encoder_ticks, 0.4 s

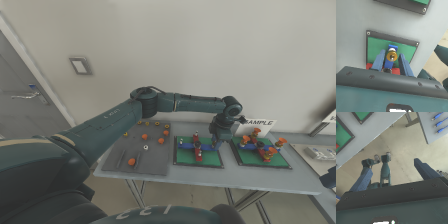R joints 109 71 -84 126 -70 105 -121, 331 -279 258, 0 0 -100, 0 -100 0, 110. L joints 84 5 -93 70 86 -85 -5, 502 -27 70, 0 0 -100, -94 -34 0, 36. Torso joints 415. Base. Camera 108 36 506, 72 33 -61, 42 -91 0
3288,2852,1092,3483,1247,3245,666,110,3005,2107,991,2846,3023,1085,1992,36,415,0,0,2048

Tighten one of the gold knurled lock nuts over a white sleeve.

3288,2852,1092,3484,1248,3245,667,110,3004,2105,994,2845,3019,1081,2622,36,414,0,0,2048
